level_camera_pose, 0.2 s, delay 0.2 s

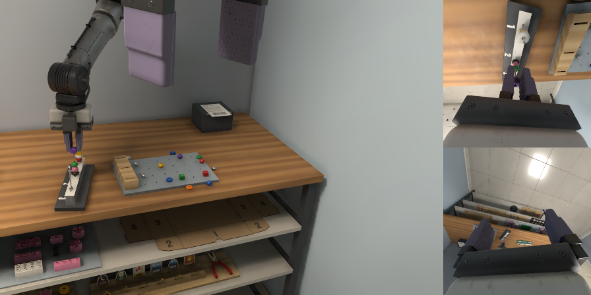R -12 82 342, 0 100 0, -62 0 -78, 94. L -338 490 978, 0 100 0, 99 0 15, 13. Base. Camera 610, 3 43 90, 100 -8 0
R497521335500600500438500422094 L416622494500600500599500515013 B500500500

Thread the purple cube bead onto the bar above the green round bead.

L415625495500600500599500515000
